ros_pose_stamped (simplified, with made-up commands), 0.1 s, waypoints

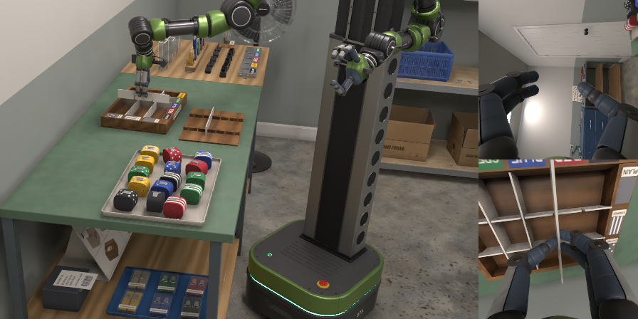R 514 -506 87, 12 8 -99, 82 55 15, 0, tips 0 -7 144, 12 8 146, -12 7 146. L 441 220 349, 99 -6 16, 17 11 -98, 55, tips 0 37 135, 12 -35 135, -12 -36 136. Base. Camera 1850 1063 845, -69 -57 -44, -66 75 7
right_pose: {position: {x: 0.5145, y: -0.5055, z: 0.0866}, orientation: {x: 0.470, y: 0.880, z: 0.064, w: 0.035}}
right_gripper: {position: 0.0000}
right_thumb: {thumb_x: 0.0000, thumb_y: -0.0068, thumb_z: 0.1439}
right_index: {index_x: 0.0115, index_y: 0.0076, index_z: 0.1458}
right_middle: {middle_x: -0.0115, middle_y: 0.0072, middle_z: 0.1460}
left_pose: {position: {x: 0.4412, y: 0.2204, z: 0.3490}, orientation: {x: -0.415, y: 0.497, z: -0.523, w: 0.554}}
left_gripper: {position: 0.0555}
left_thumb: {thumb_x: 0.0000, thumb_y: 0.0369, thumb_z: 0.1348}
left_index: {index_x: 0.0115, index_y: -0.0354, index_z: 0.1355}
left_middle: {middle_x: -0.0115, middle_y: -0.0359, middle_z: 0.1356}
base: {forward: 0.0000, left: 0.0000, turn_left: 0.000}

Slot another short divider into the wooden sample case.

right_pose: {position: {x: 0.5145, y: -0.5055, z: 0.0865}, orientation: {x: 0.469, y: 0.880, z: 0.065, w: 0.034}}
right_thumb: {thumb_x: 0.0000, thumb_y: 0.0108, thumb_z: 0.1341}
right_index: {index_x: 0.0115, index_y: -0.0069, index_z: 0.1392}
right_middle: {middle_x: -0.0115, middle_y: -0.0071, middle_z: 0.1389}
left_pose: {position: {x: 0.4415, y: 0.2204, z: 0.3493}, orientation: {x: -0.415, y: 0.498, z: -0.522, w: 0.554}}
left_gripper: {position: 0.0552}
left_thumb: {thumb_x: 0.0000, thumb_y: 0.0369, thumb_z: 0.1344}
left_index: {index_x: 0.0115, index_y: -0.0357, index_z: 0.1355}
left_middle: {middle_x: -0.0115, middle_y: -0.0363, middle_z: 0.1356}
base: {forward: 0.0000, left: -0.0001, turn_left: 0.001}
